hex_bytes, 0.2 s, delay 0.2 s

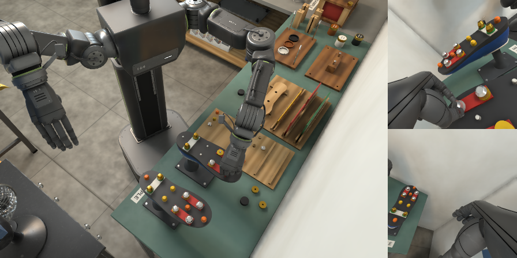R -285 538 362, 0 100 0, 52 0 -85, 81, tips 13 -10 103, 18 89 104, 3 90 105, -11 90 102, -24 88 86. L 113 816 387, 0 100 0, 43 0 90, 4, tips 16 -28 104, 13 -51 104, 6 -38 53, -8 -36 47, -19 -35 43. Base. Camera 1015, 1 83 55, 100 -2 0

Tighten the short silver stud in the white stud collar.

80080080080080080000080080080080080080080080080080080080080080080080680180D800800800FFF7F4800800800800800800800800800800800800800800800800800
